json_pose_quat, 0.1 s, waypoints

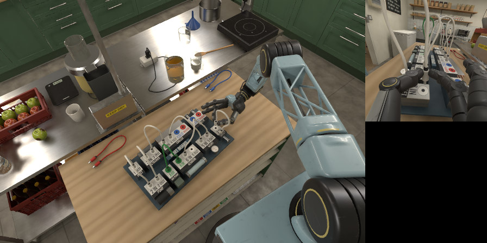R 631 -109 120, -22 96 -14, 97 24 8, 8, tips 0 -18 175, 30 94 177, 0 14 177, -30 95 177. Base. Camera 121 306 1087, 51 -22 -83, -48 -87 -7
{"arm": {"position": [0.631, -0.109, 0.120], "rotation": [0.496, -0.447, -0.610, -0.427], "gripper": 0.008, "thumb": [0.000, -0.018, 0.175], "index": [0.030, 0.094, 0.177], "middle": [0.000, 0.014, 0.177], "ring": [-0.030, 0.095, 0.177]}, "base": [0.000, 0.000, 0.000]}

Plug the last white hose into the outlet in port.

{"arm": {"position": [0.628, -0.110, 0.117], "rotation": [0.493, -0.447, -0.614, -0.425], "gripper": 0.000, "thumb": [0.000, 0.013, 0.159], "middle": [0.000, -0.031, 0.148]}, "base": [0.001, 0.000, 0.000]}
